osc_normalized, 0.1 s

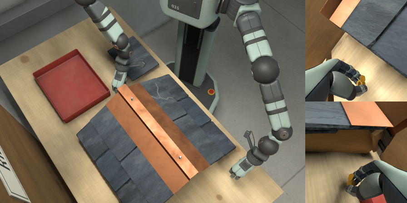R 451 -135 831, 0 1 -100, 100 9 0, 10, tips 13 26 104, 18 49 105, 4 49 105, -10 43 102. L 562 462 836, 0 0 -100, -91 41 0, 11, tips 13 -24 104, 18 -47 105, 4 -48 105, -11 -42 102. Base. Camera 973 325 2037, -40 -23 -89, -48 88 -1

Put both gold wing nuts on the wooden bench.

[-0.001, 0.003, -0.061, 0.000, 0.000, 0.000, 1.00, 0.000, 0.000, 0.000, 0.000, 0.000, 0.000, 0.000, 0.000, 0.000, 0.000, 0.000, 0.000, 0.001, 0.004, -0.070, 0.000, 0.000, 0.000, 1.00, 0.000, 0.000, 0.000, 0.000, 0.000, 0.000, 0.000, 0.000, 0.000, 0.000, 0.000, 0.000, 0.000, 0.000, 0.000]
